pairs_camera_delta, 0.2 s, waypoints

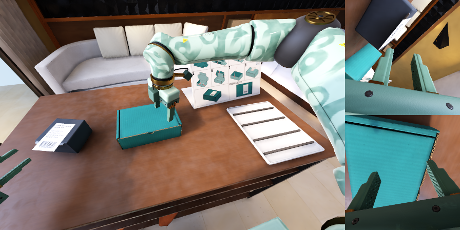R -34 -14 472, -4 66 75, 61 61 -51, 74. L -431 120 351, 14 -55 83, -43 -78 -45, 30. Base. Head -16 46. Camera 451, 0 -70 -72

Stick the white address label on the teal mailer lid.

R: position x=+0 y=+0 z=+0 rotation rx=+0.0 ry=+0.0 rz=+0.0 | L: position x=+1 y=+1 z=+0 rotation rx=+0.1 ry=+0.3 rz=-0.3 | base forward=+0 left=+0 turn_left=+0.0
